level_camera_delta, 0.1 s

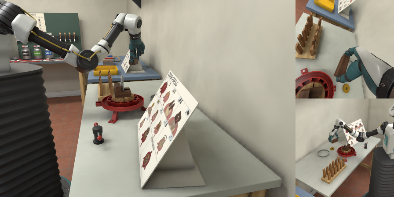R -81 190 1222, -8 99 -8, 20 10 97, 79, tips 15 0 125, 24 94 126, 7 94 125, -10 43 56, -22 42 51. Base. Camera 454, 0 33 94, 100 0 0

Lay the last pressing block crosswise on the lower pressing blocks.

R499500501500500500485t500517501i499493501m500491499r500500500l501499501 B473466528
